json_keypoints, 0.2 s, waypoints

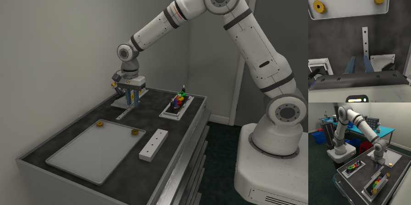R 618 28 46, -1 0 -100, 100 -3 -1, 25. Base. Camera 207 726 457, 36 -81 -46, -92 -40 -2
{"arm": {"points": [618.9, 28.2, 166.1, 595.9, 28.5, 46.2, 640.6, 27.3, 46.0]}, "base": [0.0, 0.0, 0.000]}

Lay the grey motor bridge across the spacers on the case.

{"arm": {"points": [640.5, 32.5, 150.3, 618.4, 33.4, 30.3, 663.0, 32.4, 30.4]}}
